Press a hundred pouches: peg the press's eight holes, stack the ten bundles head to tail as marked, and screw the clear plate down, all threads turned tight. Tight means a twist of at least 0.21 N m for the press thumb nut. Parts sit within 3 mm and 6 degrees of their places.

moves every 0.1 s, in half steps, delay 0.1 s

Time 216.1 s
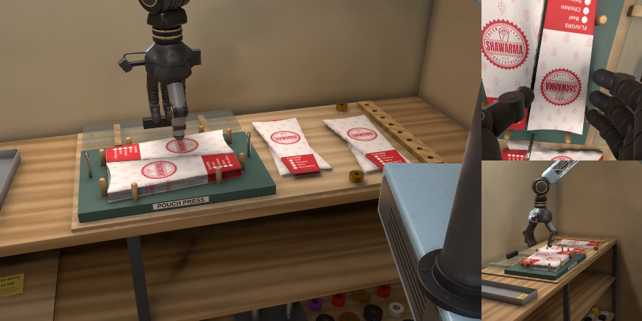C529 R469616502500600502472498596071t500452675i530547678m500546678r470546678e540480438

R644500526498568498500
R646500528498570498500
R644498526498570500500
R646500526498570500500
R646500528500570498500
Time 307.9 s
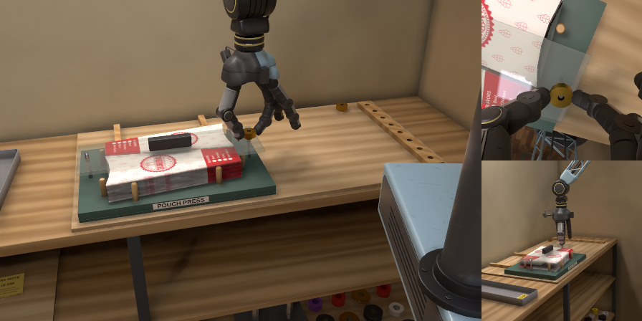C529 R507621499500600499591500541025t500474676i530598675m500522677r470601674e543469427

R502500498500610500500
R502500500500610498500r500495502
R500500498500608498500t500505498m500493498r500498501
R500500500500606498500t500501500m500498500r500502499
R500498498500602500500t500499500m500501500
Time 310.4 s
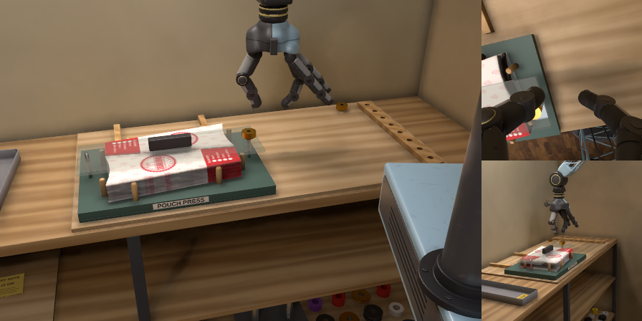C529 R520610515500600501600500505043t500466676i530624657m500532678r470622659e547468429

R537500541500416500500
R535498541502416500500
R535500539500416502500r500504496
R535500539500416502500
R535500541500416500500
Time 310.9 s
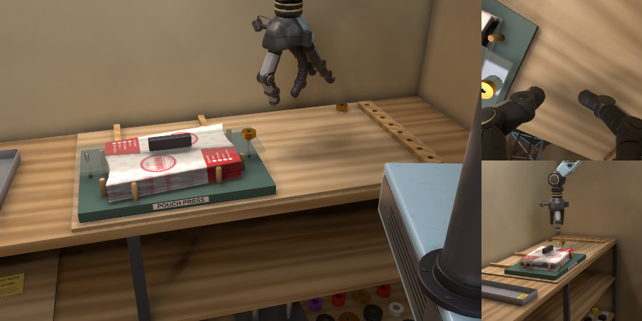C529 R529610525500600500571500571043t500466676i530625657m500532678r470622659e559469439

R535500539502416500500
R533498539502416500500
R535498539500416500500
R535498541500416500500
R535500541500416500500
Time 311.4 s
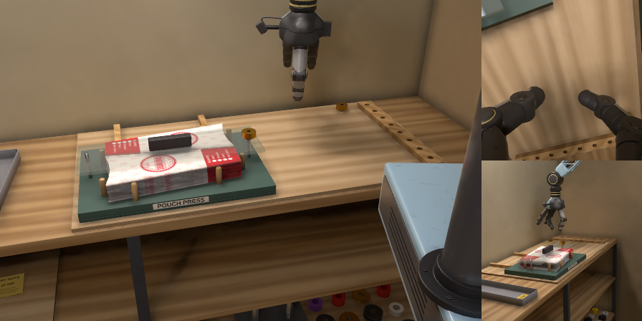C529 R537610535500600500505500600043t500466676i530625657m500532678r470622659e571471449

R535502539500416500500
R535502539500416500500
R535504541502416500500
R535506539500416500500
R535506539500416500500
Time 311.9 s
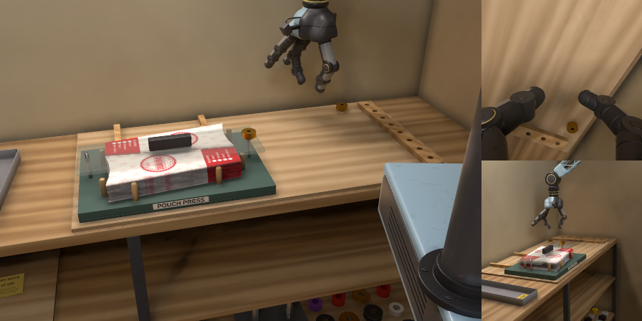C529 R546611545500600499436501577043t500466676i530625657m500532678r470622659e584476458

R535508539500416500500
R535510539502416500500
R533510539502416500500
R533512539500416500500
R540518549500428500500
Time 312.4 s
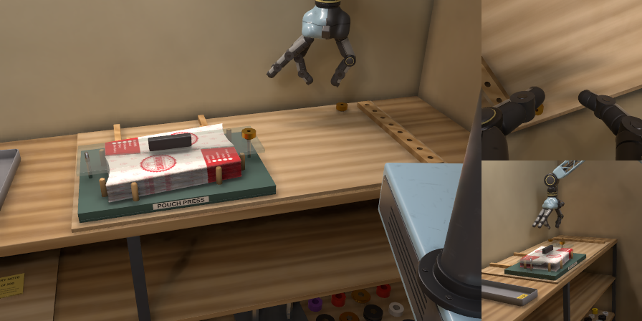C529 R554613555500600499401501514043t500466676i530625657m500532678r470622659e596483466

R560534571500458500500
R573550584500484500500
R568562578
R550562556
R526554530
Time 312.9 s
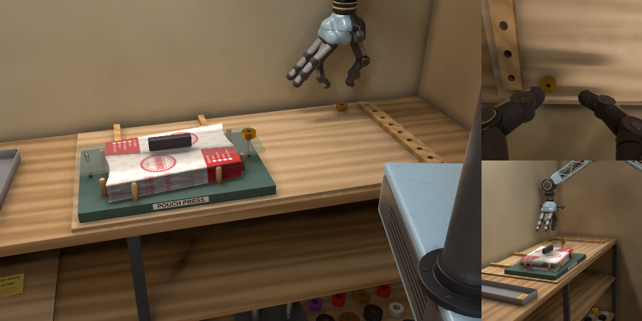C529 R569622571501600498402500479043t500466676i530625657m500532678r470622659e605499477

R509540513
R502522502
hold
hold
hold
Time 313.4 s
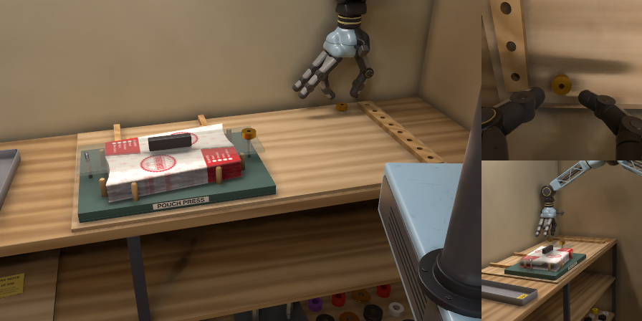C529 R572631576501600499402500480043t500466676i530625657m500532678r470622659e606506481

R498520498
R498538498t500502500m500499500r500503498
R498546498
R500536500t500505499i500497503m500494499r500500499
R500520500t500503500i500501500m500498500r500501499
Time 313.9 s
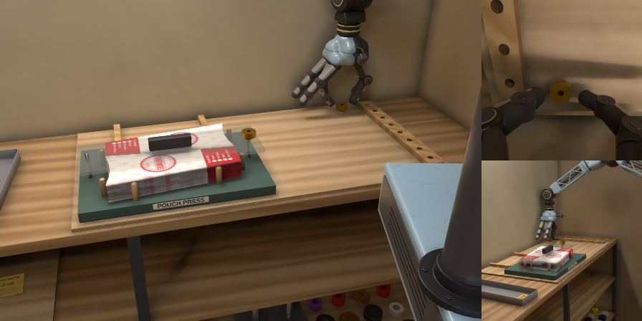C529 R572637575501600499402500480041t500467676i530625657m500532678r470623658e606509482

Rt500505500m500496500
Rt500504500i500501499m500496500
Rt500505500m500496500
Rt500505500m500496501
Rt500505500m500496501
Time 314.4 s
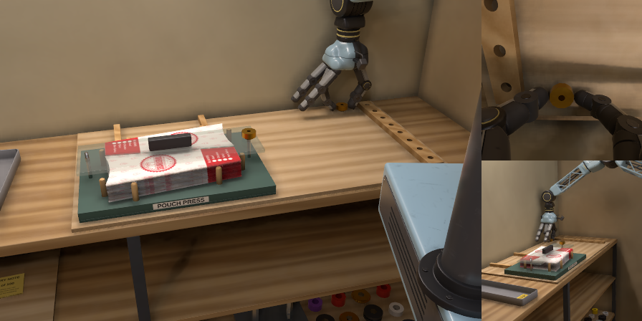C529 R572639575501600499402501480032t500471676i530623658m500526678r470625657e605510483

Rt500502500m500499500
Rt500506499i500500499m500493498r500497502
Rt500509497i500496503m500489496r500493506
R498498498t500510497i500493506m500487496r500493506
R498480498t500511497i500493506m500487496r500492506
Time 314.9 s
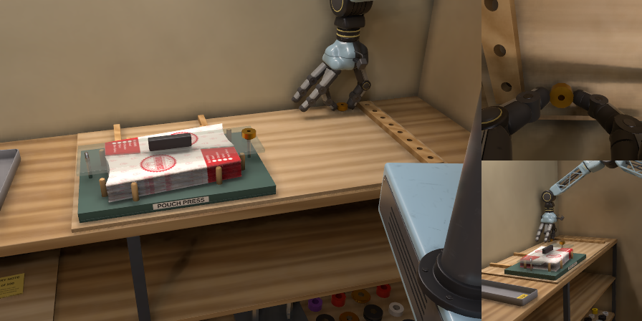C529 R572639575501600499402501480026t500473676i530619662m500523678r470622659e605510483

R496454498i500495504r500492506
R489424493502494500500t500509497i500495503r500492506
R473406482500484500500i500496503r500492505
R445406463500468500500r500492505
R416416445500456500500r500492505
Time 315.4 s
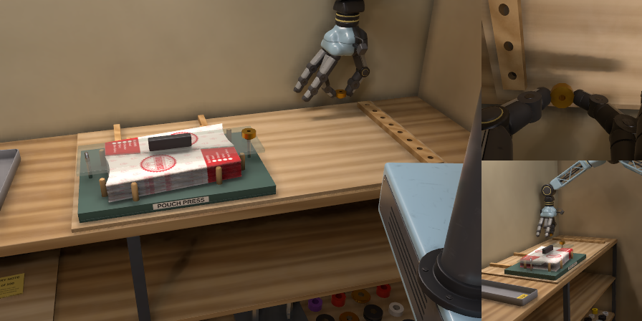C529 R569626574501600500403501475025t500475676i530607671m500523678r470610668e605502479

R395434431500448500500i500501499r500492505
R388448427498446500500r500492504
R386468424498446500500
R384484422498448500500
R380494420500448500500m500486495r500496501
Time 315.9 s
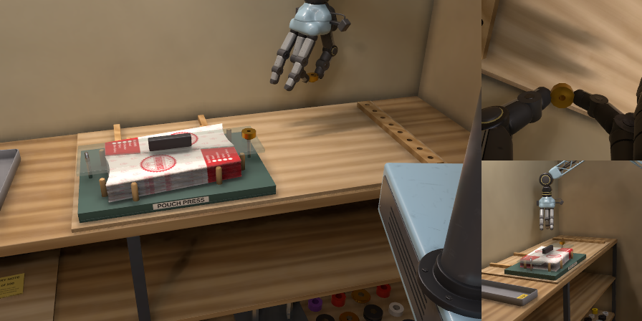C529 R545611558501600500422501437025t500475676i530604673m500523678r470598675e599488471

R380498422500448502500
R382498422500448502500
R382498420498448502500
R380498420498446500500
R382500422500448500500
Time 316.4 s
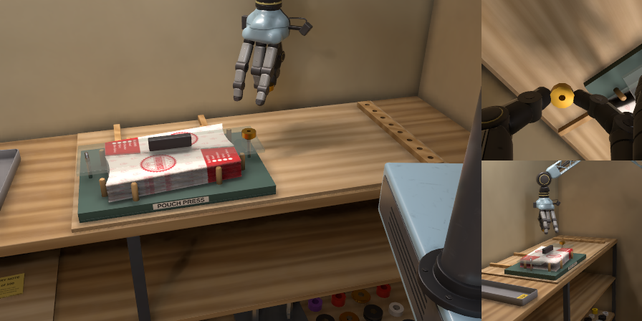C529 R515610538501600500458500409024t500475676i530603673m500523678r470594676e588486467

R382500422500448500500
R382500420500448502500
R382498420500448502500
R382500422500448502500
R382500422500446500500
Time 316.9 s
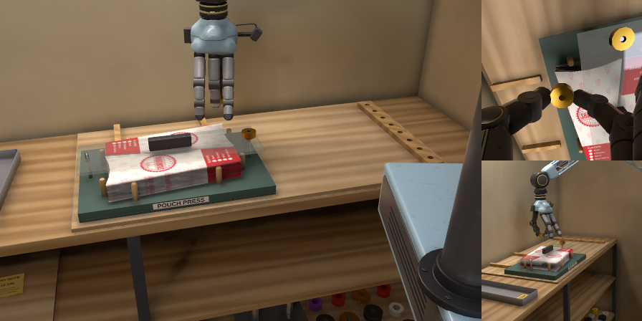C529 R485610518500600500503500400024t500475676i530603673m500523678r470594676e574488465

R382500422500446500500
R380500420500448502500
R382498422500448502500
R382498422500448502500
R382500422500450500500
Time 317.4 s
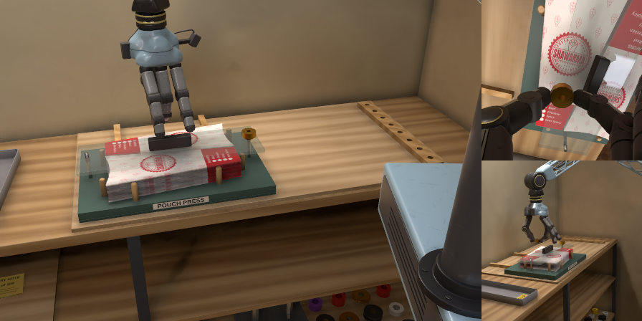C529 R456610499500600500548500412024t500475676i530603673m500523678r470594676e556496463

R384500420500456500500
R386500422502466502500e416548471
R399506433502482502500
R420516445500494502500
R450528468
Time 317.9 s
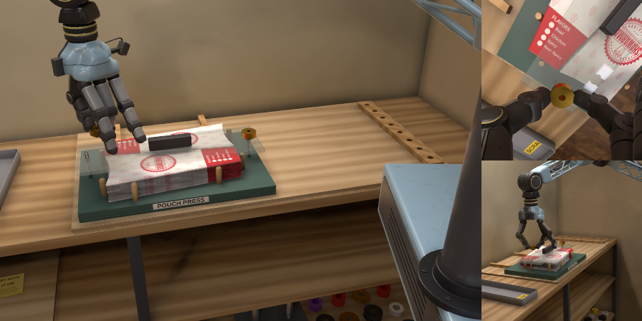C529 R427611480501600500574500433024t500475676i530603673m500523678r470594676e535508456

R477532484
R494522496
hold
R500498500
hold
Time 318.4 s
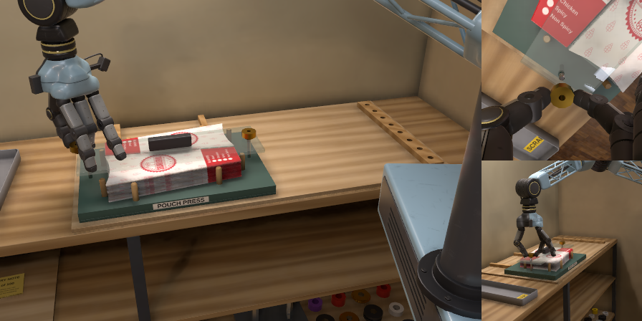C529 R420616475500600500574500433024t500475676i530603673m500523678r470594676e529513454

hold
hold
hold
R504500502
R507500507
R509500511
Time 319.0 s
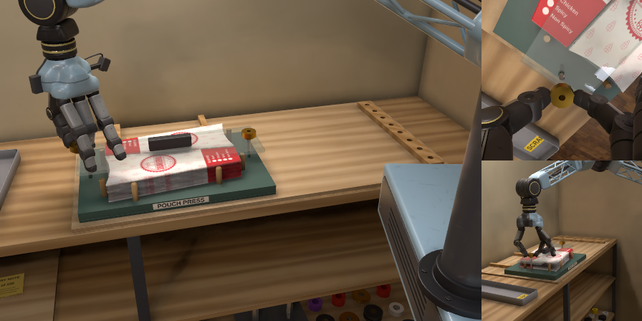C529 R420616475500600500574500433024t500475676i530603673m500523678r470594676e529513454

R509500511
R509502509
R509502509
R507502509
R505502506
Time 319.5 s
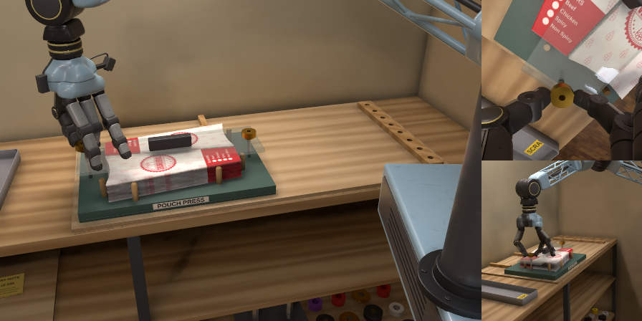C529 R422617478500600500574500433024t500475676i530603673m500523678r470594676e531513455

R502504502
R502504500
R500508500
R500510500
R500510500
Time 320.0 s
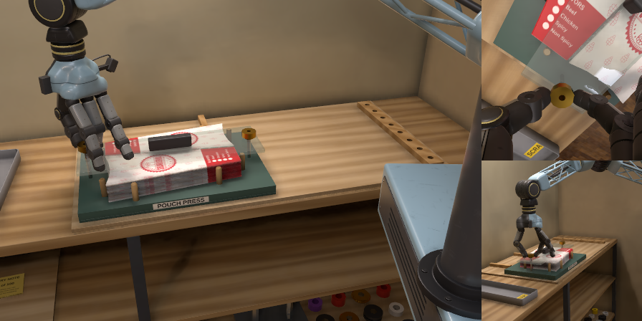C529 R423618479500600500574500433024t500475676i530603673m500523678r470594676e531514456

R502508498
R502508500
hold
hold
hold
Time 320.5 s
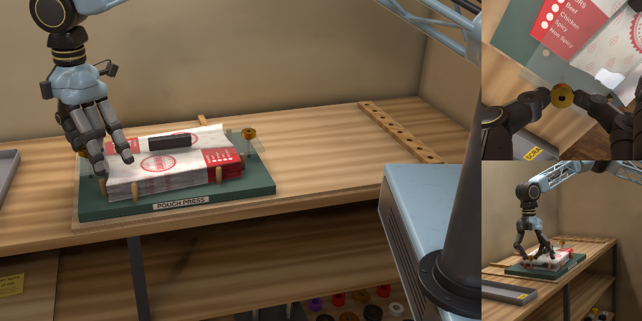C529 R423621479500600500574500433024t500475676i530603673m500523678r470594676e530515456

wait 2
R502500500500536498500t500508498m500488496
R502500498502572498500t500507498m500489497
R502498498502592498500t500506498m500491497
R502498498500596498500
R502500498500598500500t500506498m500493498r500501500
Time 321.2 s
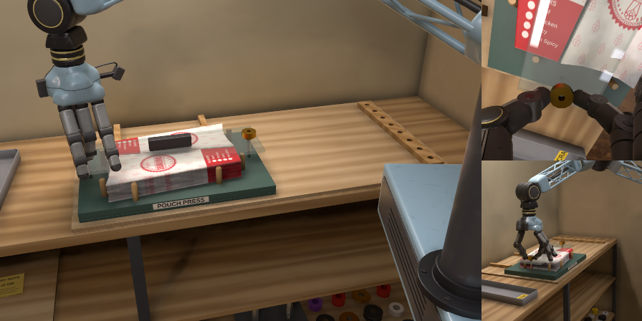C529 R423620479501600501543500410025t500474676i530603673m500523678r470594676e529512453

R502500498500598500500r500502500
R502498498500598500500m500492497
R502500498500598500500t500507498e487488483
R502500498500598500500m500491497r500499500
R502498498500596500500t500508498m500490497
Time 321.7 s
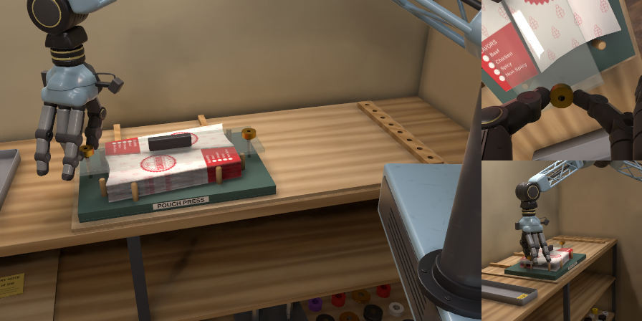C529 R423621479501600500461501408025t500474676i530603673m500523678r470596676e525508448

R500498498498596500500t500509497m500488496
R500498498500598500500
R500498498500598500500
R500498498500598500500m500489497
R500498498500596500500
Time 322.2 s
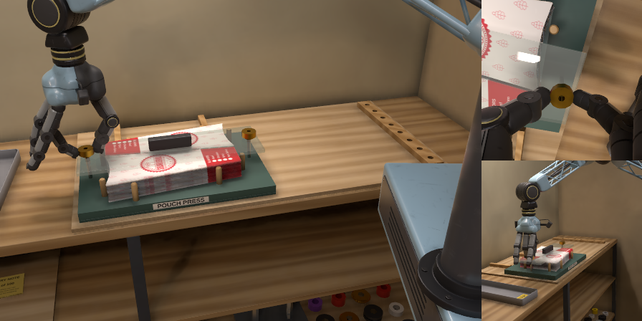C529 R423621479501600500405501468024t500475676i530603673m500523678r470595676e522505442

R500498498500596500500
R500498498500596500500t500508498r500499501
R500500500500598500500t500507498m500490497
R500500500500598500500m500491497
R500498500500600500500t500506498
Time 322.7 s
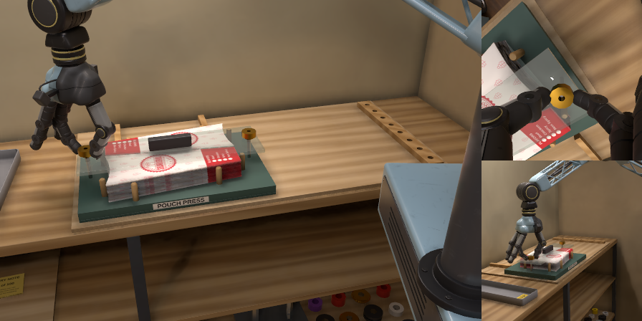C529 R423621479501600500413501550025t500475676i530603673m500523678r470595676e518502435

R500498500500600500500m500492497
R500498500500600500500
R500500500500600500500t500507498m500491497
R500500500500602500500t500508498m500490497
R500498500500602500500t500509497m500488496
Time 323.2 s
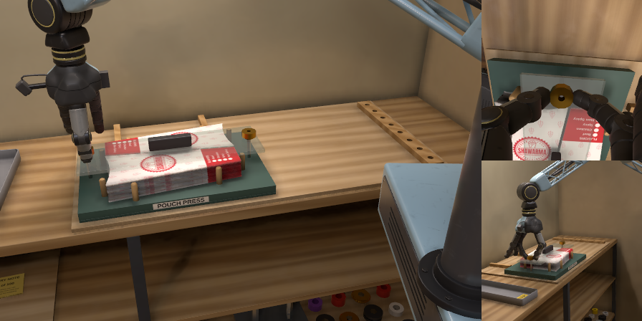C529 R423621479501600500482500598025t500474676i530603673m500523678r470594677e514501428

R500500500500600500500t500506498i500503498m500492498
R500500500500600500500t500501500i500501500m500498500
R502500500500600500500t500499500m500501500
R502500500502574500500t500499500
Rt500499500m500501500
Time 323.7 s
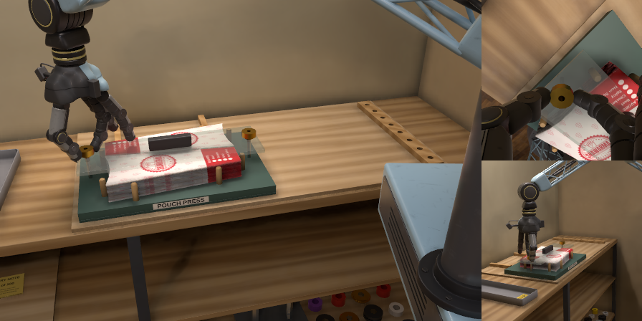C529 R423620479500600500564500576026t500474676i530603673m500524678r470594677e510501421

R500498500500508498500t500499500
Rt500496500i500501500m500504500r500504498
Rt500495500i500502499
R502500500i500503498r500505498
Rt500498500i500509494r500515492
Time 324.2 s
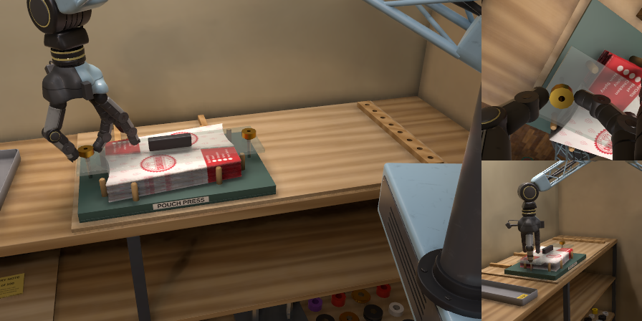C529 R423620479501600500576499565033t500470676i530605672m500527678r470596676e508501419

Ri500511492r500519489
R500498500500498500500i500510493r500520487
R500498500500472502500i500513490r500512491
R500500502500434502500r500507494
R502500502500408502500i500509492r500505496
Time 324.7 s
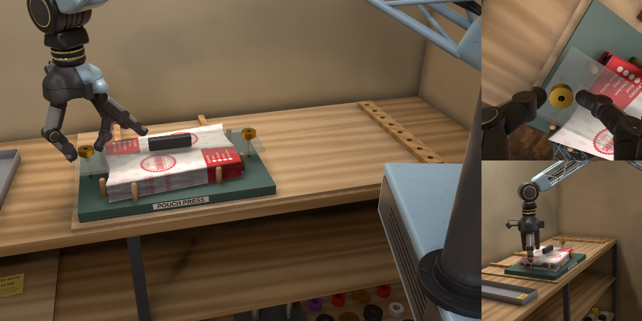C529 R423620479501600500571499570037t500468676i530615665m500529678r470618663e509501420

R502500500500400500500i500505496
R500498500500400500500i500505496r500505496
R500498500500400500500r500503497
R500500502500400500500i500502498r500502498
R500500498500400500500i500502498r500502498
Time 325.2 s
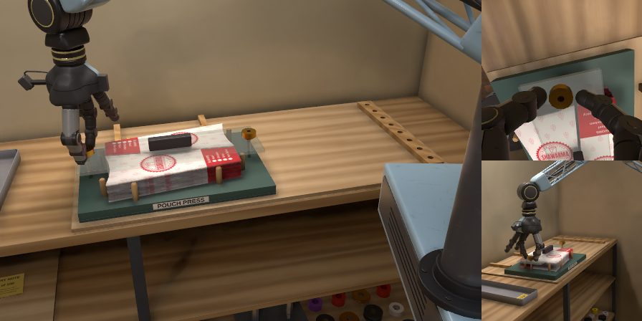C529 R423621479500600500496500600037t500468676i530623658m500529678r470623659e513501427

R500500498500400500500r500504496
R500498500500400500500
R502498500498400500500
R500500500498400500500
R500500500500400500500
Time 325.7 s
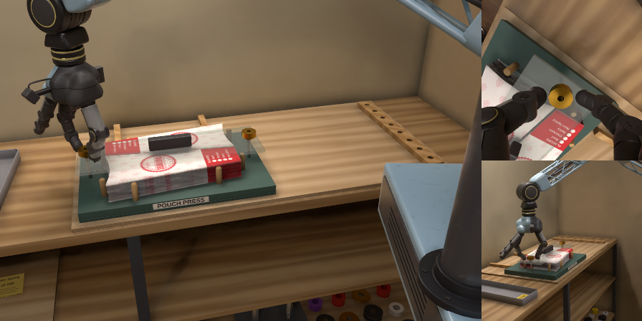C529 R423620479501600500420501561037t500468676i530623659m500529678r470622659e517502434

R500500498500400500500
R502498498500402500500
R502500498500402500500
R500500500500404500500
R500500498500404500500
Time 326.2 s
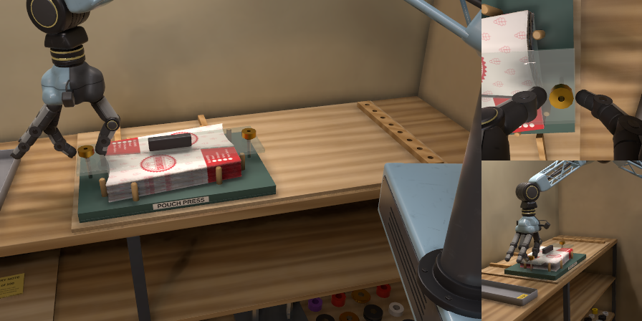C529 R423621479501600500402501478037t500468676i530623659m500529678r470622659e521505441

R500500500500404500500
R502500500500404500500e518516530
R502500500500404500500
R502500500500404500500
R502498498500404500500
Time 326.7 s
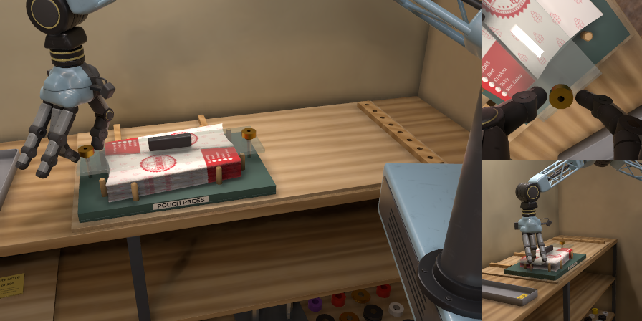C529 R423621479501600501451501413037t500468676i530623659m500529678r470622659e525508447

R500500498500404500500
R502500500500404500500
R502500500500404500500t500502500i500502498m500499500r500503497
R502498500500404500500t500506500m500495500
R502500500500404500500
